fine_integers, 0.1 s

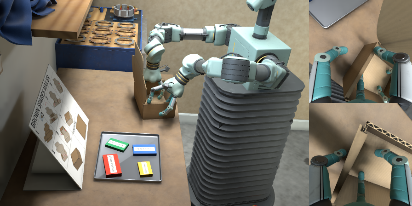R 506 -50 869, -1 -6 -100, 10 99 -6, 77, tips 0 -47 147, 40 24 147, -38 25 147. L 520 150 921, 56 -1 -83, 78 -34 53, 72, tips 0 45 147, 38 -22 147, -38 -23 147. Base. Camera 922 1489 1787, -24 -82 -52, -97 23 8
50628,-5012,86916,-1549,-31335,912,7706,0,-4704,14698,4041,2365,14658,-3820,2512,14654,52022,14975,92130,22218,15578,6766,7210,0,4451,14654,3789,-2170,14680,-3772,-2260,14662,0,0,0

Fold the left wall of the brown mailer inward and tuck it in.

50566,-5073,85810,-1551,-31322,1306,7732,0,-4694,14701,4054,2939,14771,-3720,2312,14754,52167,15262,91406,23041,14754,6898,6868,0,4481,14651,3882,-2231,14708,-3228,-2119,14596,2,-9,1
